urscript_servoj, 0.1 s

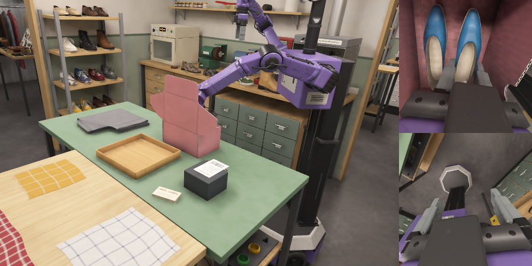R joints 156 47 68 100 15 -144 110, 369 -210 472, 0 0 -100, 0 -100 0, 94. L joints 114 7 16 63 3 -62 -21, 623 189 53, -1 -12 -99, -73 -68 9, 37. Torso joints 781. Base. Camera 730 1412 607, -9 -91 -41, -100 8 5
servoj([2.7231, 0.8258, 1.1881, 1.7385, 0.2606, -2.5199, 1.9197]) # right
rq_move(0) # right
servoj([1.9842, 0.1216, 0.2863, 1.1040, 0.0565, -1.0813, -0.3740]) # left
rq_move(153) # left
set_torso([0.781])
set_base([0.000, 0.000, 0.0000])

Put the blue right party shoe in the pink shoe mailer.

servoj([2.7239, 0.8263, 1.1879, 1.7397, 0.2613, -2.5199, 1.9203]) # right
servoj([1.9460, 0.1160, 0.2809, 1.0981, 0.0429, -1.0360, -0.3904]) # left
rq_move(180) # left
set_base([0.000, 0.000, -0.0003])
